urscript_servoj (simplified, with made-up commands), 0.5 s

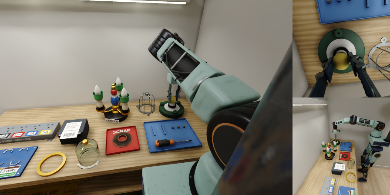R joints -13 77 -55 58 59 70 136, 673 -114 104, 0 0 -100, -16 99 0, 42. Torso joints 453. Base. Camera -87 187 580, 85 -13 -51, -14 -99 2
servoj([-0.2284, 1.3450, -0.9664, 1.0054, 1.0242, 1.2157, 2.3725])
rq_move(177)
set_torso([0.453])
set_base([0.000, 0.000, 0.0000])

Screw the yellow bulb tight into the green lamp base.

servoj([-0.2285, 1.3452, -0.9660, 1.0037, 1.0238, 1.2162, 2.3748])
rq_move(156)
set_base([0.000, 0.000, 0.0003])
